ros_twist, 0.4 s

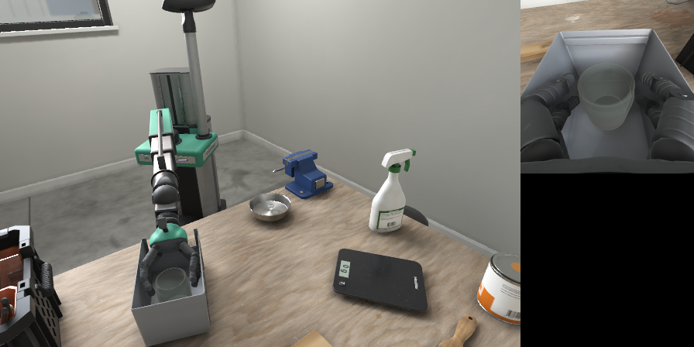R 923 447 85, 82 38 -44, 42 -91 0, 84, tips 19 -50 147, 18 50 147, -18 50 146, -18 -50 147. Camera 1403 780 642, -87 -19 -46, -19 98 -5

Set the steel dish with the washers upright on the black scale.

twist: {linear: {x: 0.000, y: 0.000, z: 0.013}, angular: {x: 0.02, y: -0.05, z: 0.00}}
gripper: {position: 0.085}
thumb: {thumb_x: 0.000, thumb_y: 0.000, thumb_z: 0.000}
index: {index_x: 0.000, index_y: 0.000, index_z: 0.000}
middle: {middle_x: 0.000, middle_y: 0.000, middle_z: 0.000}
ring: {ring_x: 0.000, ring_y: 0.000, ring_z: 0.000}
